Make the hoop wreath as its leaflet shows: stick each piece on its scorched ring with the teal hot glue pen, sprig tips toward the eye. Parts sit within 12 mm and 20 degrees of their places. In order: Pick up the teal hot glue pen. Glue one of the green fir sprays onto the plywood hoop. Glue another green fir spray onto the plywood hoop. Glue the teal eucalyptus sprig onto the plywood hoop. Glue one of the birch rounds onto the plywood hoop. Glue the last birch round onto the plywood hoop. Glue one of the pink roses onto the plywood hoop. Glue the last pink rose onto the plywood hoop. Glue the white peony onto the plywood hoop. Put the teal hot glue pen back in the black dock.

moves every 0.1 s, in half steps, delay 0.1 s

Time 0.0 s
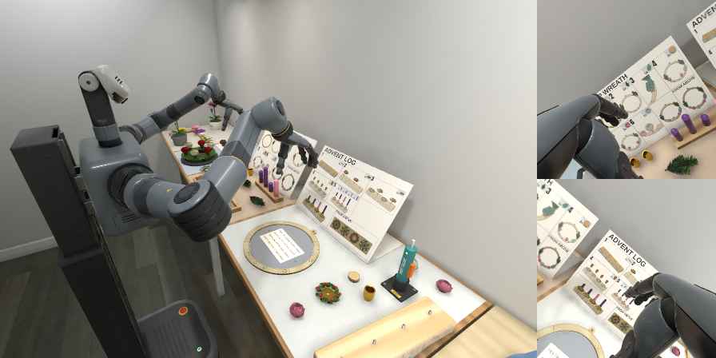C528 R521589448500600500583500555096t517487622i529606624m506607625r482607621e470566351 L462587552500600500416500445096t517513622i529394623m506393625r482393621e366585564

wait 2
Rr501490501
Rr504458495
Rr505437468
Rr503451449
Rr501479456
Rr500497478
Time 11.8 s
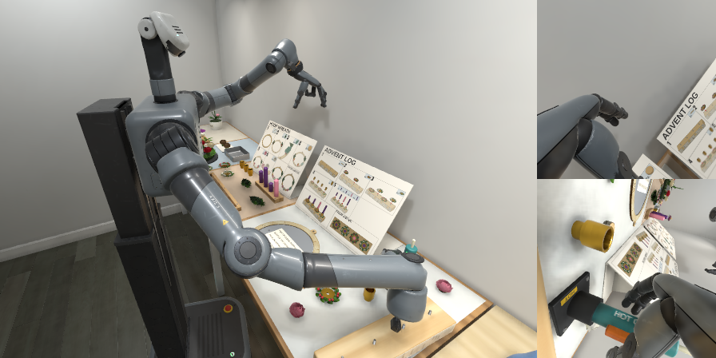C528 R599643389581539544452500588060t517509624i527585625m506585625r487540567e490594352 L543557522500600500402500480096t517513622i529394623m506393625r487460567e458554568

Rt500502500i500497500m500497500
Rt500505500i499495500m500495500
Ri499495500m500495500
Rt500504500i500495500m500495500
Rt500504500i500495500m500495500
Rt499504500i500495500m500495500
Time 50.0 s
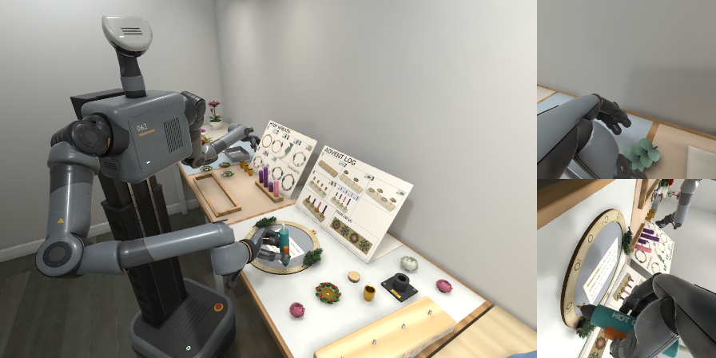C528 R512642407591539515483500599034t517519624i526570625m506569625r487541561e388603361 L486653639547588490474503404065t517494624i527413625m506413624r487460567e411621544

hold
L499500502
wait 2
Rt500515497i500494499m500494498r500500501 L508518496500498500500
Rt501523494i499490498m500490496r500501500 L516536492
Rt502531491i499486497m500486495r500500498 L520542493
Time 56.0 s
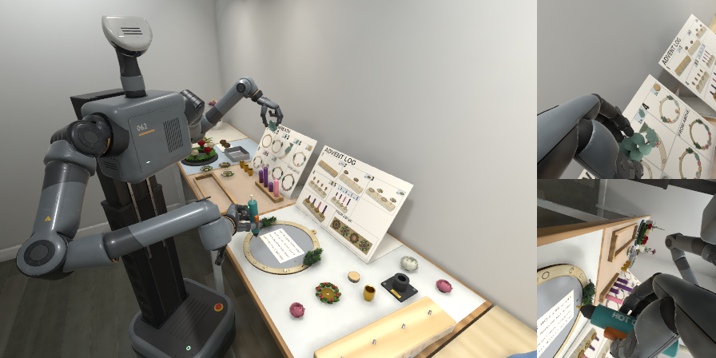C528 R488630430577539551445500584033t516519624i526570625m506569626r487541561e383600358 L507590567509599490401510513035t517481624i526430625m506429625r487459564e407600572

L547484370503560510500
L543486368501560508500
L540490365500558510500
L537496366498556509500
L533500365498554509500
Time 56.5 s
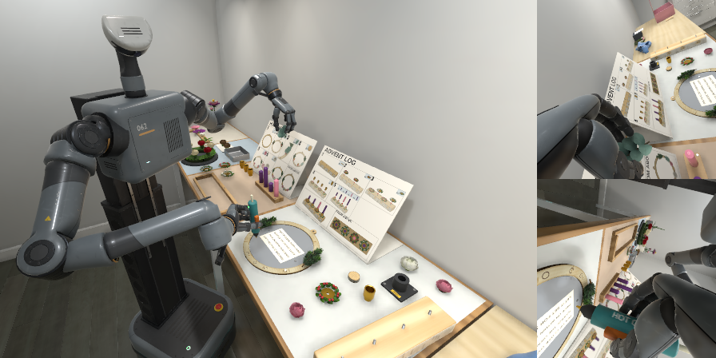C528 R488630430577539551445500584033t516519624i526570625m506569626r487541561e383600358 L518586533494600493423500564036t517481624i526430625m506428625r487459565e432590580

Rt501508498 L530504365496552509500
L527508363496550509500e608456476
L524512364493548510500
L520516363493544510500
L516520365493540510500e599484434
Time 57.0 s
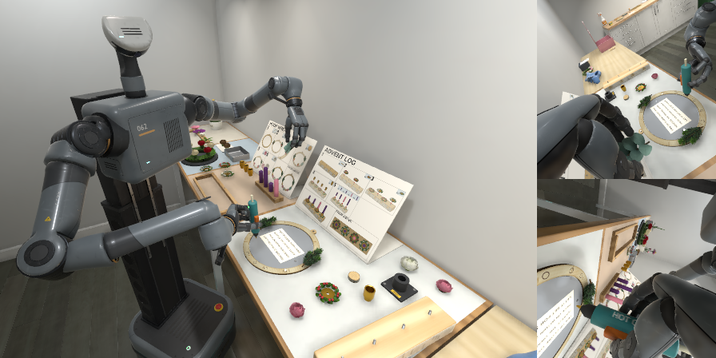C528 R488630430577539551445500584033t517519624i526570625m506569626r487541561e383600358 L524589497481598496461496592036t517482624i526430625m506428625r487459565e460577576

L511524364493538510500e596510414
L507528363493536510500e587526400
L503532365493532510500
L500538366493530510500
L495544366493526510500
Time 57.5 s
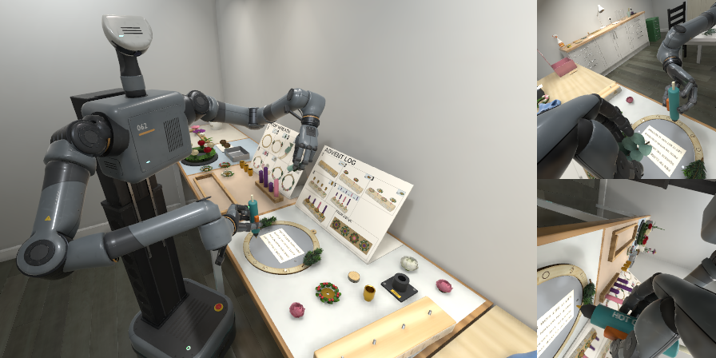C528 R488631430577539551445500584033t517519624i526570625m506569626r487541561e383600358 L525596461470595501495497600036t517482624i526430625m506428625r487459565e485578553

L488548369494522511500
L484554371496518509500
L483560375497514508500
L478566382498510509500
L474574388498506509500
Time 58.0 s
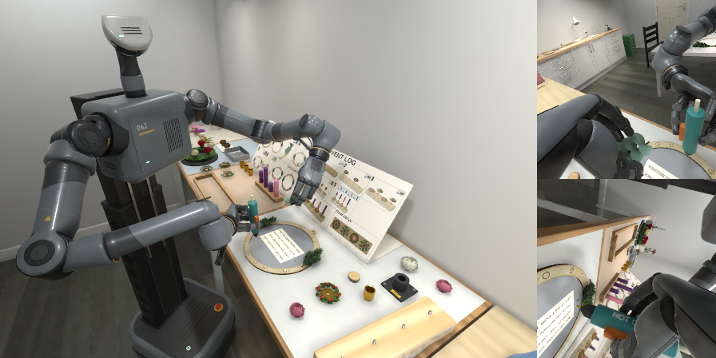C528 R488631430577539551445500584033t517519624i526570625m506569626r487541561e383600358 L521610427461592505514501599036t517482624i526430625m506428625r487459565e494585522

L471588401498502509500
L471598419500500507500
L477610443498500506500
L487620470498500503500
L494622488499498502500
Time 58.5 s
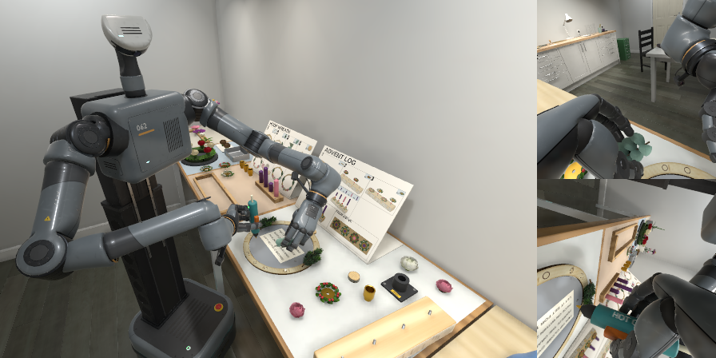C528 R488630430577539551445500584033t517519624i526570625m506569626r487541561e383600358 L514635406453588506517503598036t517482624i526430625m506428625r487459565e490590500

L498612496
L500584500
L500556500
L500528500
hold
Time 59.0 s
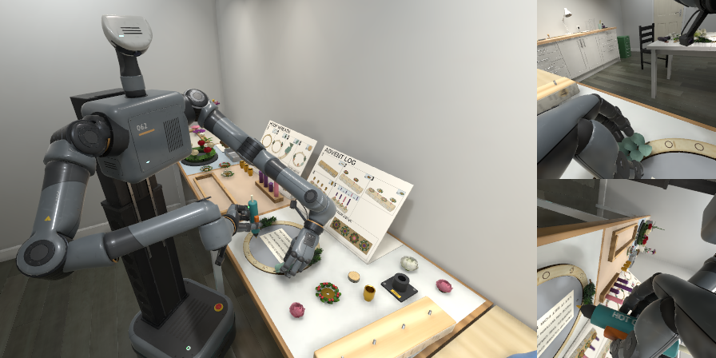C528 R488630430577539551445500583033t517519624i526570625m506569626r487541561e383600358 L513658405452588505516503599036t517482624i526430625m506428625r487459565e485594489

hold
R498496509500498500500 L502502501t500499500
R494494518500496500500 Lm500501500
R491498528500492500500 Lt500501500i500499500m500499500
R490502537500490500500 Lt500501500
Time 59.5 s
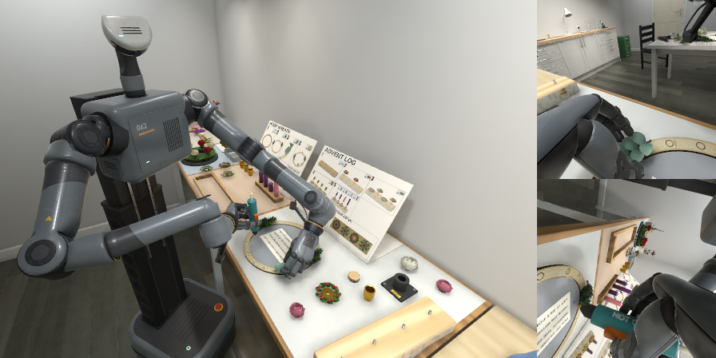C528 R487630433576539552443500582033t517519624i526570625m506569626r487541561e383600358 L513658405453588505516503599037t517482624i526430625m506428626r487459565e485593489

R488508546500488500500 Lt500502500i500498500m500498500
R485512551500486500500 Lt500503500i500497500m500497500
R484512555500484500500 Lt499506500i501492500m500493500
R485510554500486500500 L500496500t499510500i501486500m500489499r500500501
R485516544500488500500 L500480500t500509500i501487500m500489499
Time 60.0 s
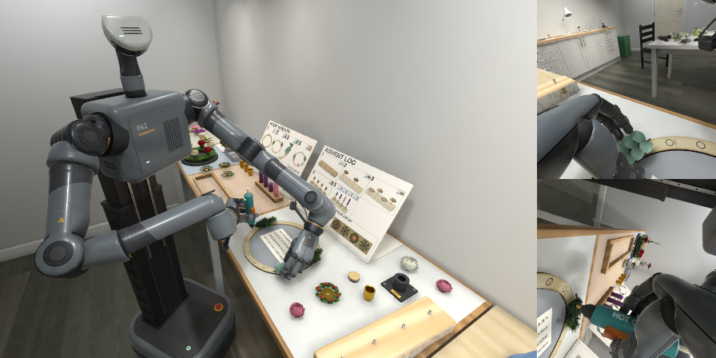C528 R483633446569539561433500574033t517519624i526570625m506569626r487541561e388603361 L513659405453588505516503599049t517487624i526423625m506421626r487459565e485593489

R489522532500492500500 L500460503t500505499
R493526520500494500500 L502436507e519496542
R496528512e508506506 L505416516503498500500e524492555
R498528506500498500500 L513406542505492496500e524492578
R499524502 L521408573508488496500
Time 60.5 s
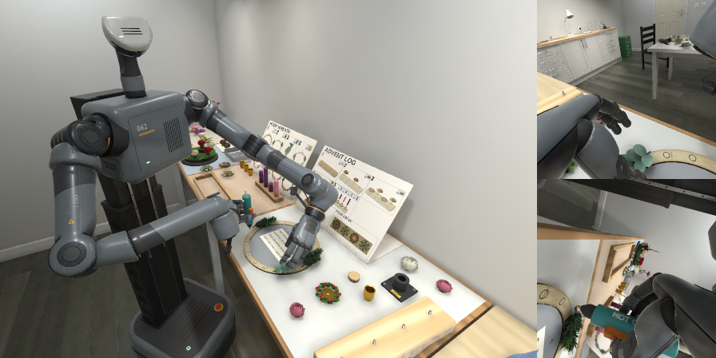C528 R481639453565539565429500570033t517519624i526570625m506569626r487541561e391606364 L514643408454589505515502599065t517494623i527412625m506412625r487459566e488593497

R498516503 L524416595509484494500
L521424606509482494500
L518434610512482494500
L515440614512480494500
L512446618513480492500
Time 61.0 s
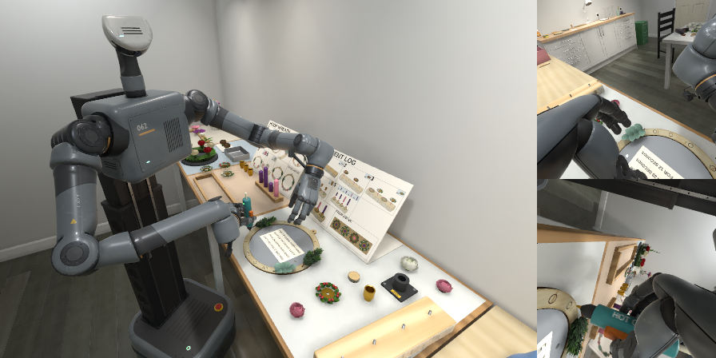C528 R481642453565539566429500570033t517519624i526570625m506569626r487541561e391607365 L520623435459591506498492600065t517494623i527412625m506412625r487459566e491590525

L508450620513478492500
L504456622513478492500
L501460626513478492500
L497462628513476492500e447446605
L493466627512476491500e436436602
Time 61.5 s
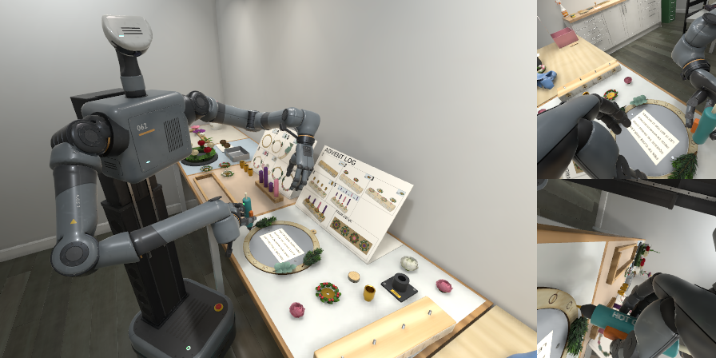C528 R481642453565539566429500570033t517519624i526570625m506569626r487541561e391607365 L522611467466594508476483596065t517494623i527412625m506412625r487459566e483582554

L490470627512476491500e424434595
L487474618512478491500
L491484573509486494500
L497494528
Rt499508499m500496498
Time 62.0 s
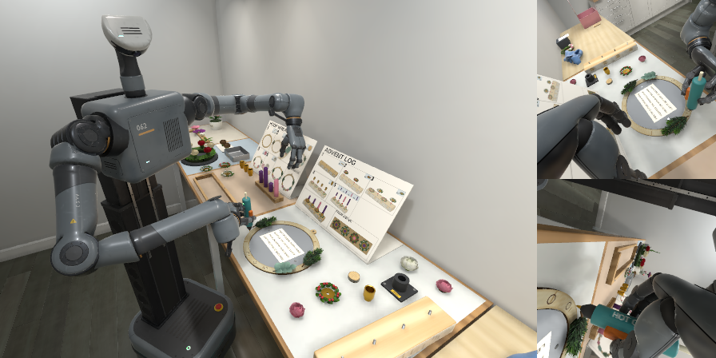C528 R480642453565539566429500570033t517519624i526570625m506569626r487541561e391607365 L519605494471595510458478588065t517494623i527412625m506412625r487459566e465567576

hold
hold
hold
hold
R499498502 L500500503
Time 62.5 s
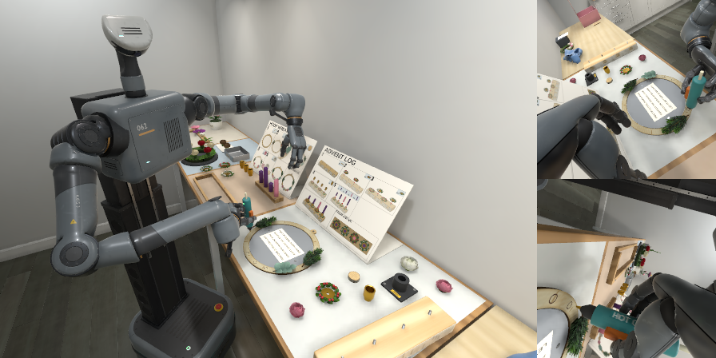C528 R481642453565539566429500570034t516519624i526570625m506569625r487541561e391607365 L519605494471595511458477588065t517494623i527412625m506412625r487459566e465567576

hold
hold
hold
R498498499 L491492553504490495500e455516524
Rt501508500 L480484604507480490500e416526540
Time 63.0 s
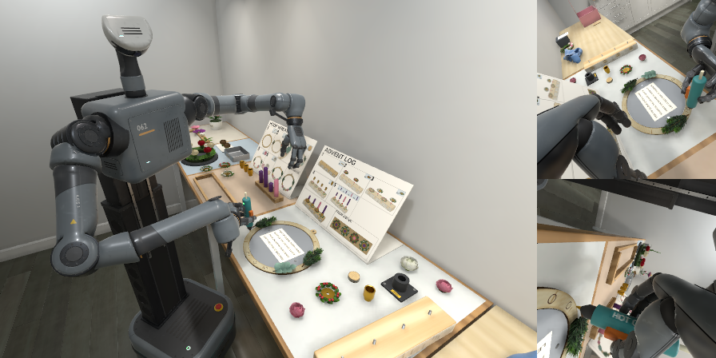C528 R481642453565539566429500570034t516519624i526570625m506569625r487541561e391607365 L519605495471595511458477588065t517494623i527412625m506412625r487459566e465567576

R498498503 L471484630510474487500e396536540
L468486631511474488500
R500498500 L467490628511474488500
L466494622511474488500
L462498621510474490500
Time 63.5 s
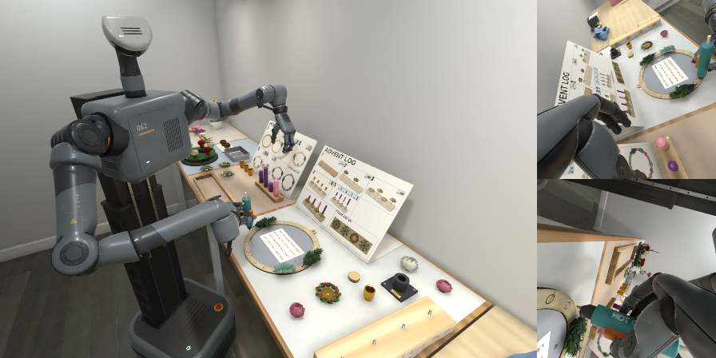C528 R481642453565539566429500570034t516519624i526570625m506569625r487541561e391607365 L512601529480597512435478573066t517494623i527412625m506412625r487459566e438577584

L456500622510474490500
L452504624510474490500
L450508625508474489500e405534474
L448512621508474489500e411534466
L446516617508474489500e413526463
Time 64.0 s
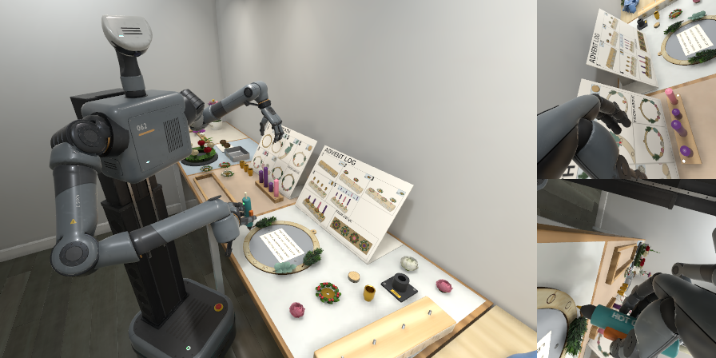C528 R481642453565539566429500570034t516519624i526570625m506569625r487541561e391607365 L500602562487598514417481553066t517494623i527412625m506412625r487459566e411587581

L441522616508474489500
L438526613507474488500
L435530611507474488500e447540443
L433536607506476489500e461546441
L430544600503476490500e462534444
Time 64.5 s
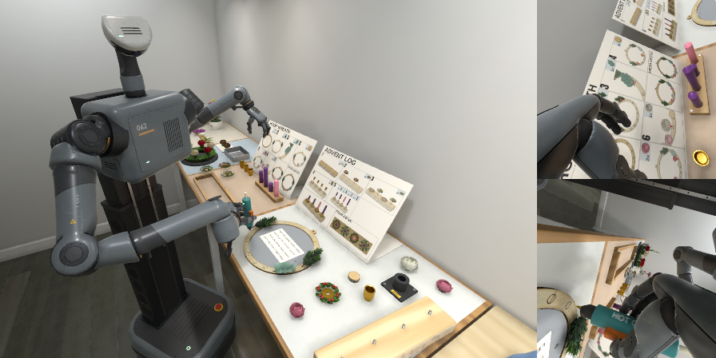C528 R481642453565539566429500570034t516519624i526570625m506569625r487541561e391607365 L484609593495598518405489530066t517494623i527412625m506412625r487459566e391595568

L430550595503476490500
L429560589504478488500
L430572580504482491500
L439586562503484492500
L455598544502488494500
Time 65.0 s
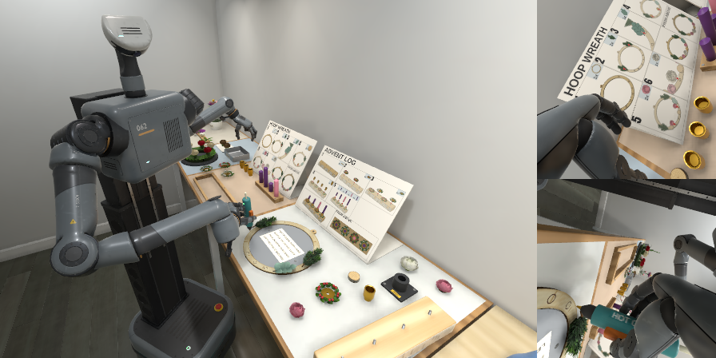C528 R481642453565539566429500570034t516519624i526570625m506569625r487541561e391607365 L466626616500598519401498511066t517494623i527412625m506412625r487459566e382602555

L476608522
L492608507e505518476
L500590500e505514484
L501564498
L501532498
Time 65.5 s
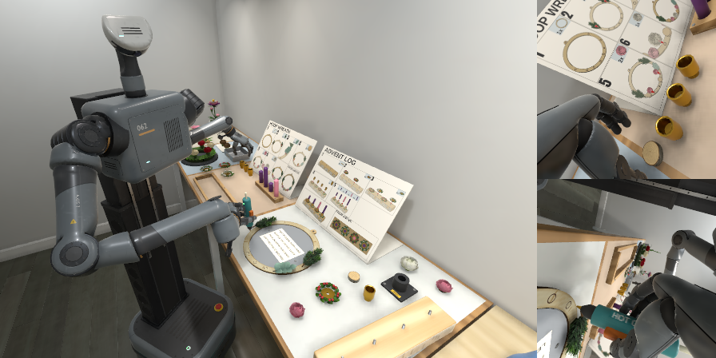C528 R481642453565539566429500570034t516519624i526570625m506569625r487541561e391607365 L461652620502598519400500507066t517494623i527412625m506412625r487459566e382607547

L501510498
hold
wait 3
L500498497
R501500498
hold
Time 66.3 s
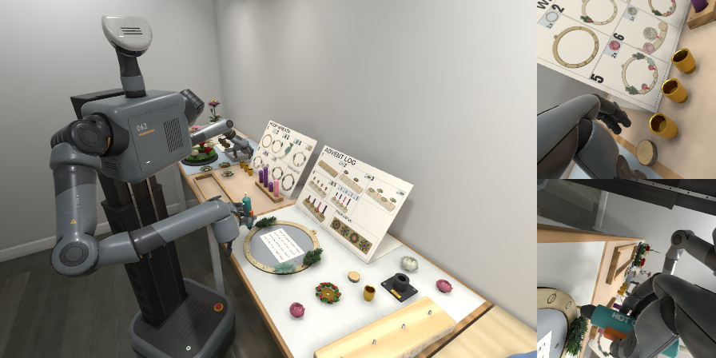C528 R481642453565539566429500570034t516519624i526570625m506569625r487541561e391607365 L462654620502598520400500507066t517494623i527412625m506412625r487459566e383608546

hold
hold
Rt502515497i500494499m500494498 L497518500497500500500t500498500m500501500
Rt503524494i499489498m500490497 L496536499494502501500t500491500i500503500m500503499
Rt504531491i499485496m500486495r500501498 L498540499496502499500t500496500i500502500m500502500
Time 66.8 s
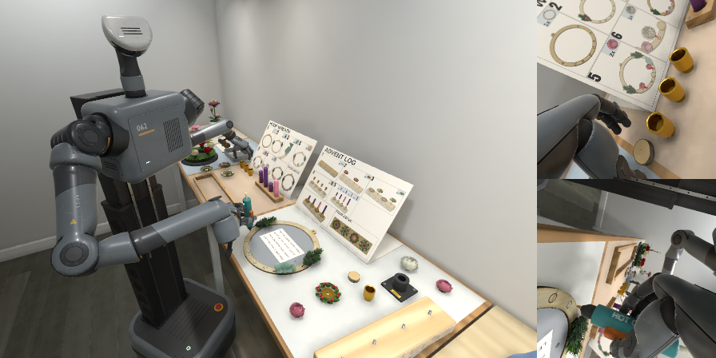C528 R481642453565539566429500570032t517520624i526570625m506568625r487541561e391607365 L461657620501598518400500507064t517493623i527412625m506413625r487459566e383608546

L500534500t500495500i500502500m500502500
Rt502526492i499485496m500487495r500501497 L500520500t501486499i499507500m500507500r500500498
Rm500487495 Lt500498500i500501500m500501500r500500501
Rr500501498 L498500499t500505500i500501500m500501500
Lm500498500
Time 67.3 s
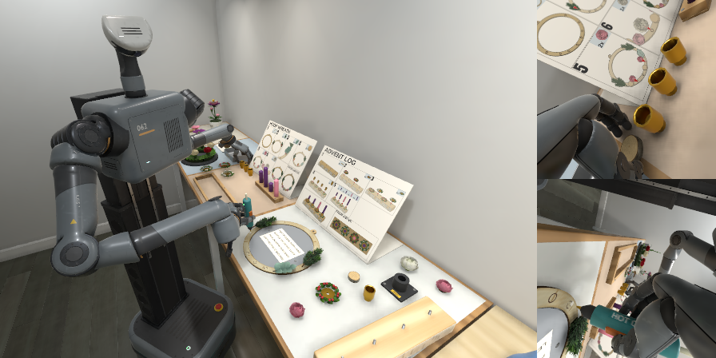C528 R481642453565539566429500570025t517525623i525567625m506565624r487542558e391607365 L461663620502599517400501508049t517483623i527417625m506417624r487460566e384609546

hold
hold
Rt501519494i499490497m500491496 Lt500494500i500505500m500505500
R498498499t501515496i500492498m500493497
R498496499t500512497i500494498m500495498 Li500505500m500505500
R500490500t500511498i500495499m500496499 Lt500496500i500505500m500505500
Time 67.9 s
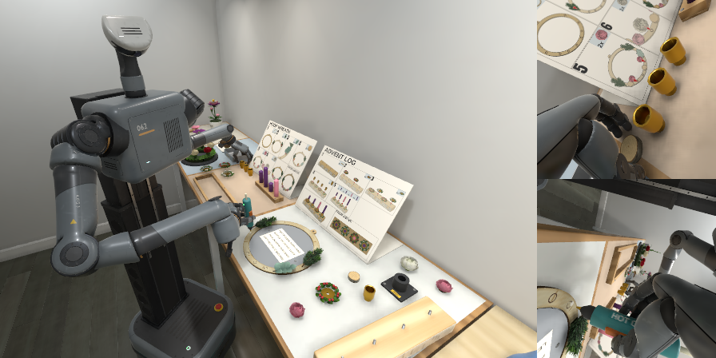C528 R481642453565539566429500570027t517523623i525568625m506566624r486543557e391607365 L461663619502599517400501508048t517485623i526421625m506420624r487459567e384609546

R501476498t500510498i500495499 Li500505500m500505500
R504464495499504502500t501509498i500495499m500496498 Lt500497500i499505500m500505500
R516466482498512503500i500495499 Lt500497500i499505500m500505500
R529474464496520505500t501509498m500496498r500499501 Lt500497500i499506500m500505500
R543484445496530505500t500509499i500496499m500496499 Lt500497500i499506500m500505500
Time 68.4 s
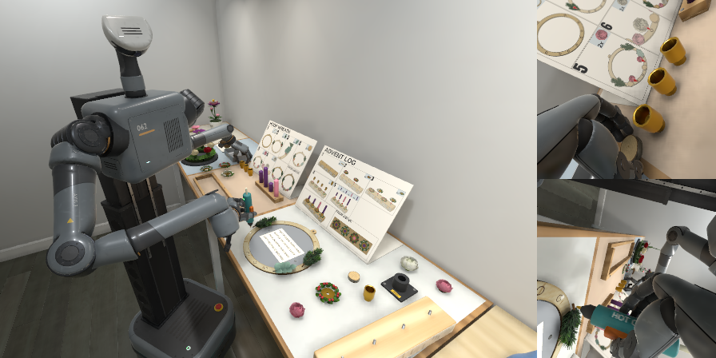C528 R482636451567540562432500573032t517520624i526569625m506568625r486543557e391605363 L461663620502599517400501508036t517480623i526428625m506428624r487459567e384609546

R553490432496540505500r500499502 Lt500497500i499506500m500505500
R562492424498548503500t500509499e484482481 Lt500501500i500501499m500505500
R566490422498550499500r500500502e486484485 L500496500t500497500i500502499m500500499r500500499
R559490427502544494500e486492492 L500480500t500495499i500502499r500500497
R549490437503538492500 L500460500m500500499
